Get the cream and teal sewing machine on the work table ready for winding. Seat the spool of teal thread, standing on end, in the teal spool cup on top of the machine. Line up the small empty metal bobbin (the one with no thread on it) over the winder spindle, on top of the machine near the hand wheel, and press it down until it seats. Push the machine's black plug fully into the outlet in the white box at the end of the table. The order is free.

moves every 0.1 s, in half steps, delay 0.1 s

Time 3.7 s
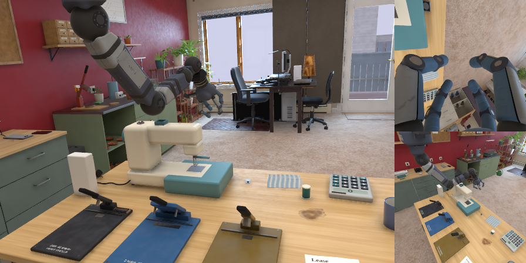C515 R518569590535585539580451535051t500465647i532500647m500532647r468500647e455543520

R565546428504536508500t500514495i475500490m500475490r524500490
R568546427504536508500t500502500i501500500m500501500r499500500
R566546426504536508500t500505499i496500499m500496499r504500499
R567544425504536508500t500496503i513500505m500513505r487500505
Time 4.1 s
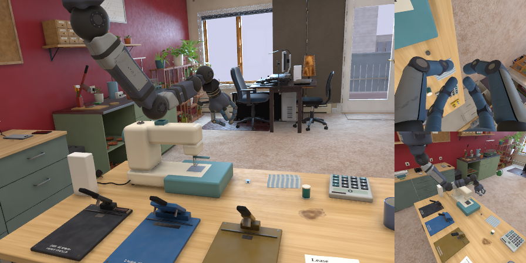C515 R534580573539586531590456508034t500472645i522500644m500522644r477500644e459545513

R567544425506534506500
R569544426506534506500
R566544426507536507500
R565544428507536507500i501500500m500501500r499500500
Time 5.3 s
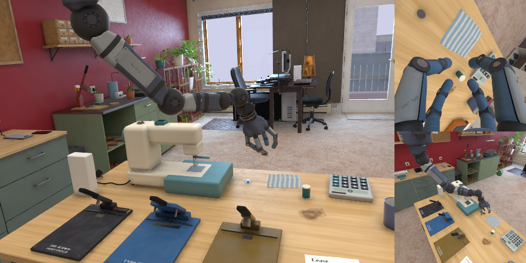C515 R561599542543588519585467460045t500469647i530500647m500531647r469500647e473539504

hold
B499503496
B496511487
B493521473
B490532460
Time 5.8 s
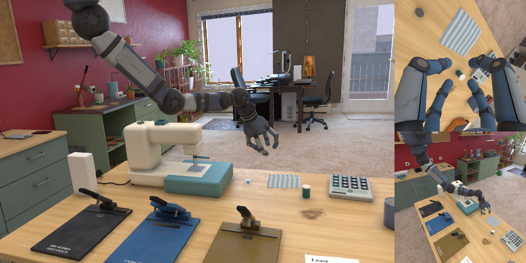C515 R563599541544588517584467456045t500469647i531500647m500531647r469500647e473540507

B488541448
B486549439
B484555432
B483559427
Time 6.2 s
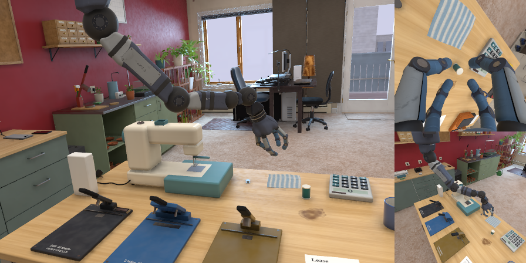C515 R576599535546588508573467440045t500469647i531500647m500531647r469500647e479540518

B483561424
B484561424
B485559427
B485554432
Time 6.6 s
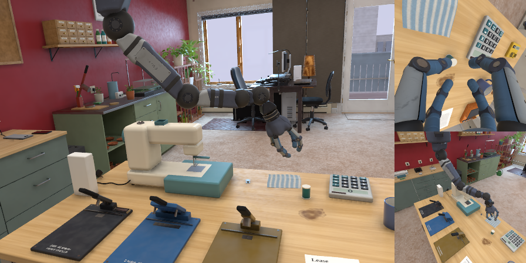C515 R588599526547588497558467426045t500469647i531500647m500531647r469500647e490539531

B486548440
B488540450
B491531461
B494520474
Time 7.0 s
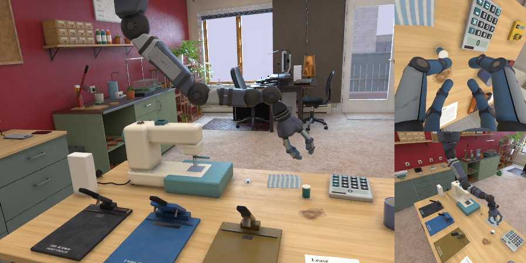C515 R593599520546588491548467419045t500469647i531500647m500531647r469500647e499539539

B497510487
hold
R498500499
hold
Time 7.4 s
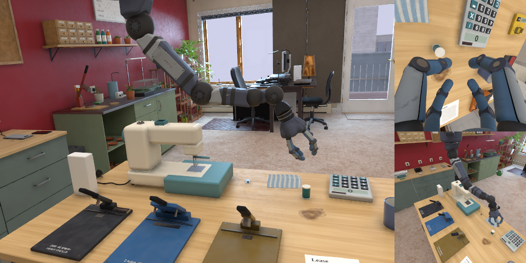C515 R594599518546588490546467418045t500469647i531500647m500531647r469500647e500540539

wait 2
R500502500
R500510500e500510500
R500524500e500526500
R500540500e500538500
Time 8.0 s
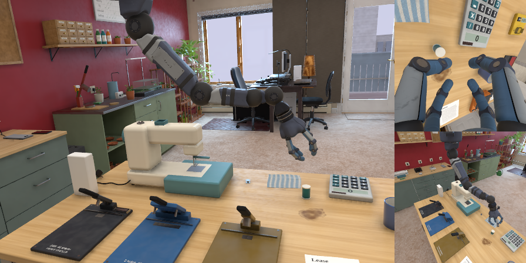C515 R594602519546588490546467418045t500469647i531500647m500531647r469500647e500542539

R500552500e500542500
R500550500e500542500
R500544500e500542500
R500542500e500542500
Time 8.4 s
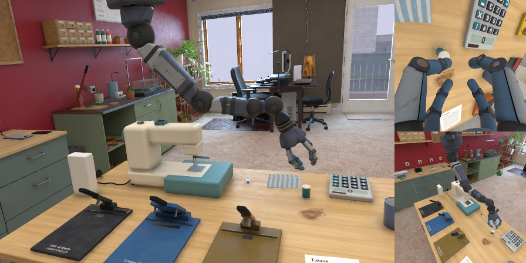C515 R594611519546588490546467418045t500469647i531500647m500531647r469500647e500551539

R500540500e500542500
R500540500e500542500
R500542500e500542500
R500538500e500542500
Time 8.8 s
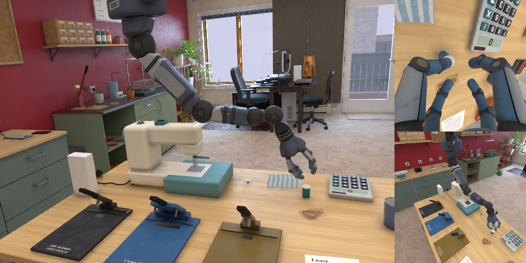C515 R594621519546588490546467418045t500469647i531500647m500531647r469500647e500560539

R500526500e500540500
R500512500e500524500
hold
hold
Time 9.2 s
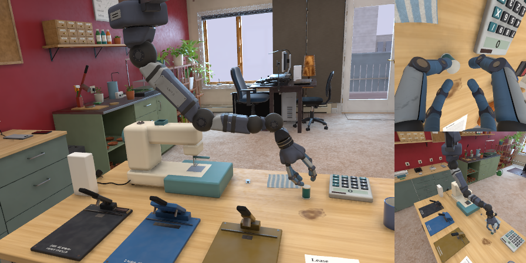C515 R594625519546588490546467418045t500469647i531500647m500531647r469500647e500566540

hold
hold
R500508500
R499516502
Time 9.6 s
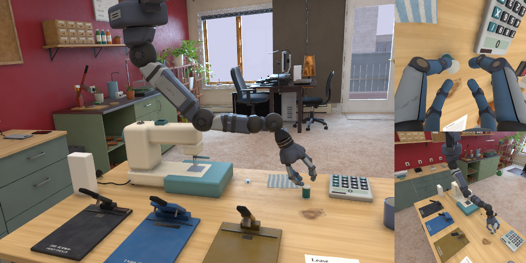C515 R594626519546588490546467418045t500469647i531500647m500531647r469500647e500565539

R499524502
R497532501
R500534500
R500534500
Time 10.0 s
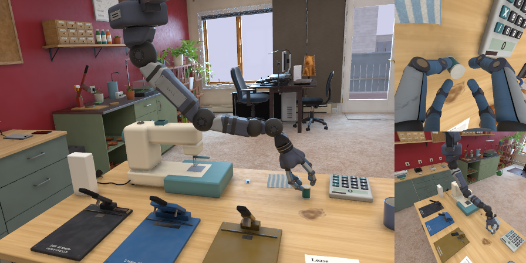C515 R594632519546588490546467418045t500469647i531500647m500531647r469500647e501565539

R500524500
R500516500
R500508500
hold
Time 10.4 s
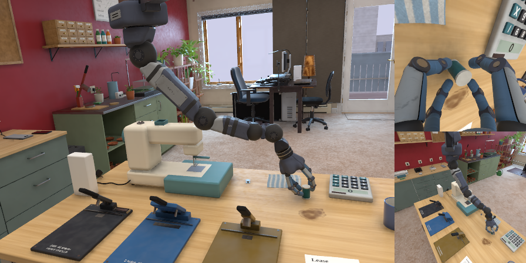C515 R594636519546588490546467418045t500469647i531500647m500531647r469500647e502564539

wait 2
Rt500503500i498500500m500498500r502500500
Rt500506500i494500500m500494500r505500500
Rt500506500r509500500
Rt500506500i494500500m500494500r505500500
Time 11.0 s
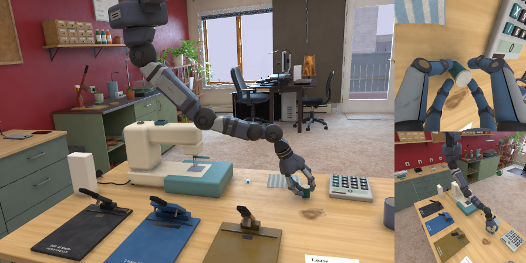C515 R594636519546588490546467418036t500474647i526500647m500526647r473500647e501564539

Rt500506500i494500500m500494500r505500500
Rt500503499i496500499m500496499r504500499
Rt500507496i490500495m500489495r511500495
Rt500511493i483500491m500482490r517500491
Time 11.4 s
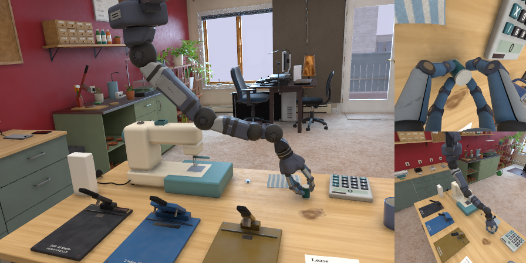C515 R594636519546588490546467418030t500477647i523500647m500524647r477500647e501564539

Rt500513494i482500491m500481491r519500491
Ri484501492m501483491
Rm501484493
Rm501484492
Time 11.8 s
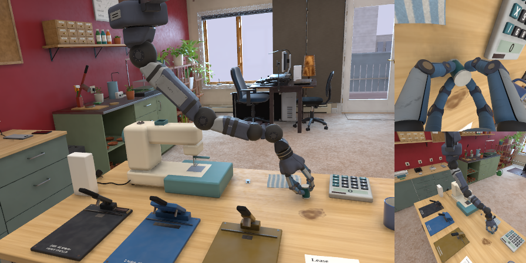C515 R594636519546588490546467418028t500478646i522499646m500522646r478500646e501564539

Rt500512494
hold
R500492500e501492498
R500480500r518498492e501478498
R501466498e501464498
R500456500e500460500
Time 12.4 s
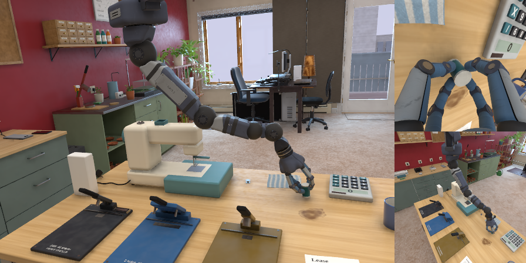C515 R594631519546588490546467418028t500478646i522499646m500522646r478500646e501560539

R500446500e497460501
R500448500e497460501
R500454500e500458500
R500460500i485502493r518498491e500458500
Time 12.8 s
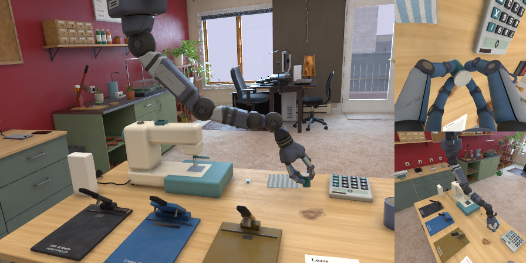C515 R594622519546588490546467418028t500478646i522499645m500522646r478500646e501551539

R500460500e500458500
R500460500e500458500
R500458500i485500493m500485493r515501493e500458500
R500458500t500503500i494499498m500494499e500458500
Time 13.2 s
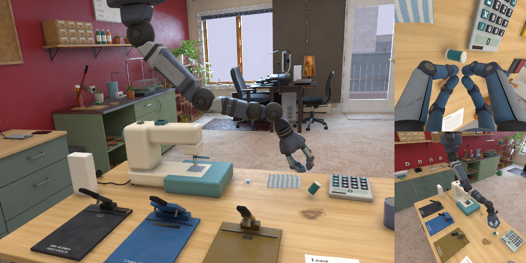C515 R594613519546588490546467418005t500488641i510501640m500510640r492499639e501542539

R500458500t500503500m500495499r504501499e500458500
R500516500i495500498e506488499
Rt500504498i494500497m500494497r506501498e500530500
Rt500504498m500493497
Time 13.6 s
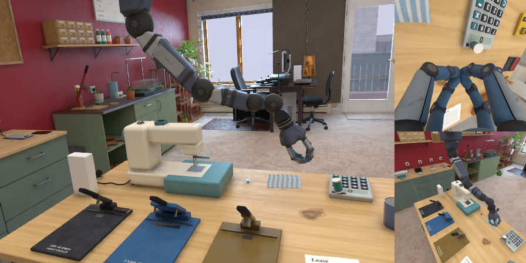C515 R594612519546588490546467418004t500489642i508500641m500509641r492499640e502540539

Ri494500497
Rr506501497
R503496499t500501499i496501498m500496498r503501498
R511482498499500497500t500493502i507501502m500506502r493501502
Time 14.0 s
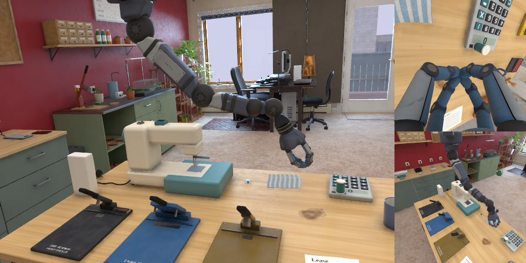C515 R594611519546588490546467418003t500489642i508499641m500508641r492499641e501541539

R525462495t500483504i519500505m501519505r481501505
R536444493499500494500t500482504i522500505m501521505r478501505
R546426492498500492500i516500504m500516503
R548418493498500492500
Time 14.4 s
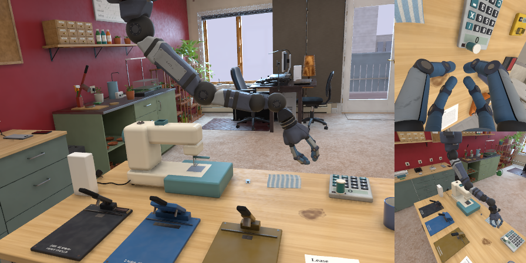C515 R600602517549586489545464418037t500472646i526500645m500526646r474500645e505538539

R553412492498500492500r497500501
R554412491498500492500
R554412491498500492500
R554412491498498492500
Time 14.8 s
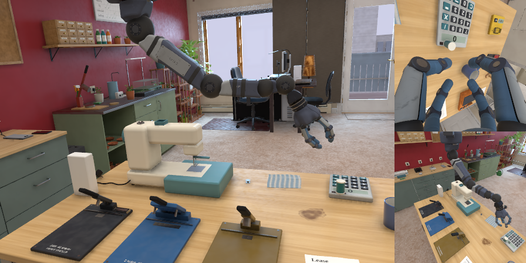C515 R613580515555583488542460418045t500469647i530500647m500531646r469500647e513529537

R550414493498498492500
R544420491497500493500
R537436496499500494500
R527454496
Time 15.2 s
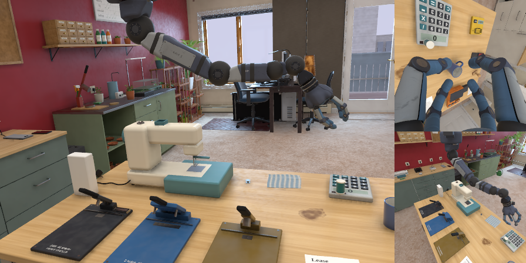C515 R622565514559580487540457419045t500469647i530500647m500531646r469500647e520517536

R514474497499500497500
hold
R500500500
hold
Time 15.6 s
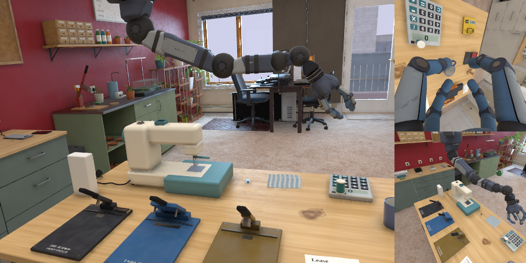C515 R625560514560579487540457419045t500469647i530500647m500531646r469500647e522515536

hold
R500502500
R500510500e500512500
R500518500e500524500
R499528502e500532500
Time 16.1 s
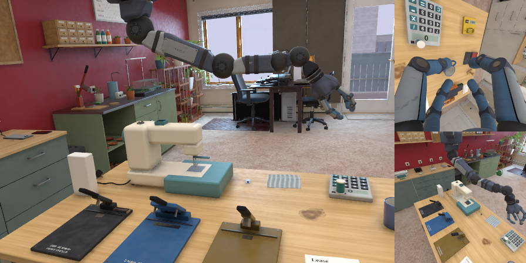C515 R625562514560579487540457419045t500469647i530500647m500531646r469500647e522517535

R500536500e500536500
R500546500e500540500
R500552500e500542500
R500548500e500542500
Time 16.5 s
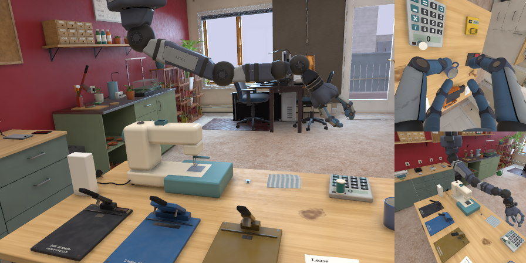C515 R625570514560579487540456419045t500469647i530500647m500531646r469500647e521525536

R500542500e500542500
R500540500e500542500
R500540500e500542500
R500542500e500542500
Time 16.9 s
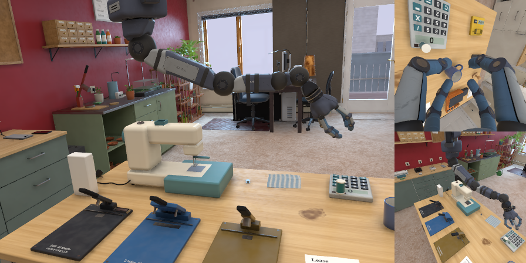C515 R625581514560579487540456419045t500469647i530500647m500531646r469500647e521534536

R500540500e500542500
R500542500e500542500
R500544500e500542500
R500542500e500542500
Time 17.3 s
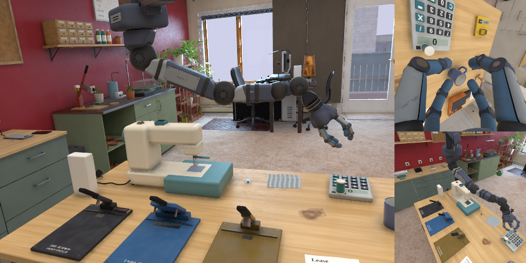C515 R625590514560579487540456419045t500469647i530500647m500531646r469500647e521544536

R500540500e500542500
R500538500e500540500
R500540500e500540500
R500542500e500542500
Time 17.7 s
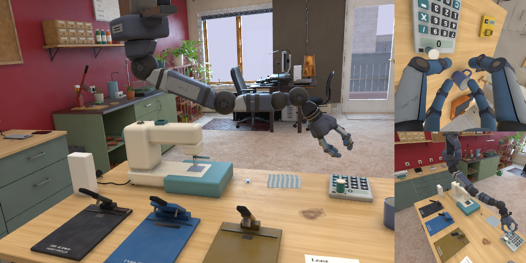C515 R625599514560579487540456419045t500469647i530500647m500531646r469500647e521552536

R500542500e500542500
R500540500e500542500
R500542500e500542500
R500542500e500542500
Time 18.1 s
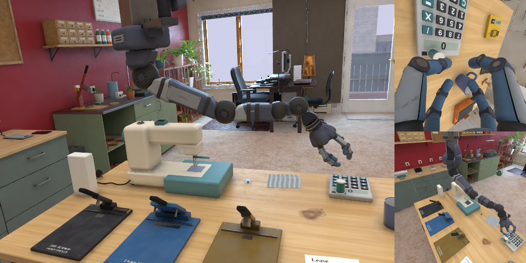C515 R625607514560579487540456419045t500469647i530500647m500531646r469500647e521562535

R500540500e500542500
R500540500e500542500
R500538500e500540500
R500530500e500538500
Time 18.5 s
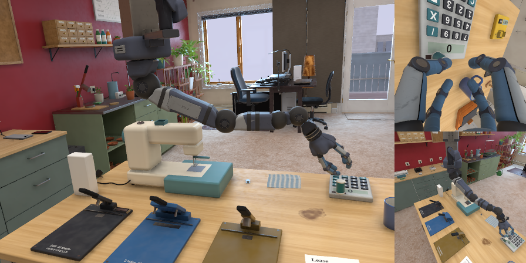C515 R625616514560579487540456419045t500469647i530500647m500531646r469500647e521571535

R500520500e502530501
hold
hold
hold
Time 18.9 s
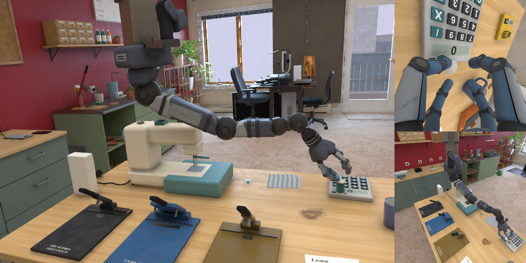C515 R625619514560579487540456419045t500469647i530500647m500531646r469500647e522574536

hold
hold
R500510500
R499518502
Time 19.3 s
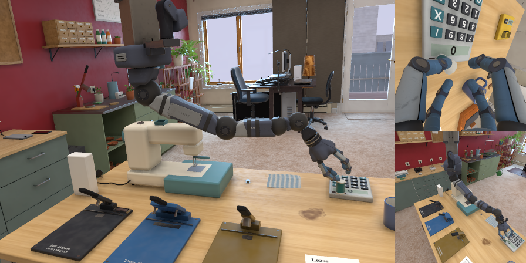C515 R625620514560579487540456419045t500469647i530500647m500531646r469500647e522574536

R498528503
R498536503
R499540502
R500536500
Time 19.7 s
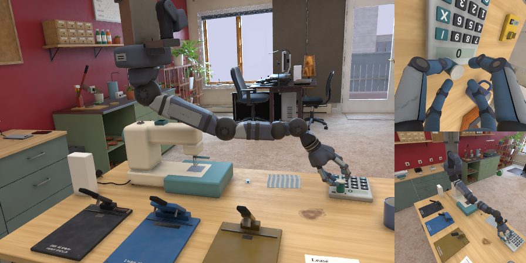C515 R624627514560579487540457419045t500469647i530500647m500531646r469500647e521575536

R500526500
R500516500
R500510500
hold
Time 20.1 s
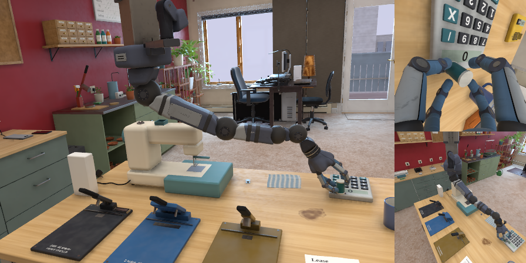C515 R624631514560579487540456419045t500469647i530500647m500531646r469500647e521575536

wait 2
Rt500504500i496500500m500497500r504500500
Rt500507500i493500500m500494500r507500500
Rt500505500i495500500m500491500r507500500
Rt500505500i494500500m500495500r506500500
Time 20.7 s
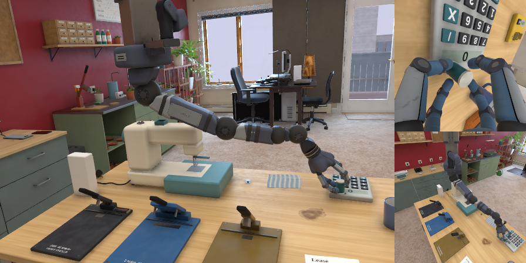C515 R625631514560579487540456419037t500474647i526500647m500527646r473500647e521575536

Ri499500500m500499500r501500500
Rt500505498i492501497m500493497r508500497
Rt500510495i485501493m500485493r515500493
Rt500513493i480500490m500480490r520500490
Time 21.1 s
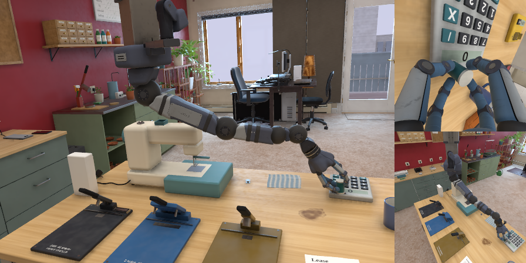C515 R624631514560579487540456419031t500477646i524500646m500524646r476500647e521575536

Rt500512494i482500491m501482491
Rt500511495i483501492m501483492
hold
hold
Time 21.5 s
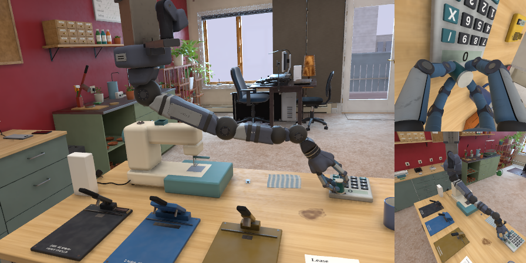C515 R624631514560579487540456419029t500478646i523499645m499523645r476500646e521575536

R500498500
R500492500e500494500
R500484500e500482500
R500474500e500472500
R500466500e500466500
